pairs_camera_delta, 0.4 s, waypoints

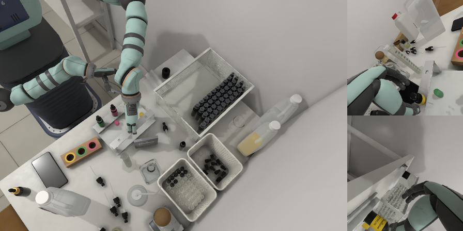R -228 -125 956, 65 76 8, 69 -64 34, 54, tips 12 6 104, 20 73 105, 6 72 106. L -157 32 845, -10 39 92, -17 -91 37, 41, tips 12 -13 105, 20 -66 105, 5 -66 105. Base. Camera 928, 9 -38 -92

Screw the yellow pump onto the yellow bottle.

R: position x=+0 y=+1 z=+0 grip=+1 thumb thumb_x=+0 thumb_y=+0 thumb_z=+0 index index_x=+0 index_y=+0 index_z=+0 middle middle_x=+0 middle_y=+0 middle_z=+0 | L: position x=-1 y=+5 z=+12 rotation rx=+0.0 ry=+0.1 rz=+0.0 grip=-11 thumb thumb_x=+0 thumb_y=-6 thumb_z=+0 index index_x=+0 index_y=+5 index_z=+0 middle middle_x=+0 middle_y=+5 middle_z=+0 | base forward=+0 left=+0 turn_left=+0.0
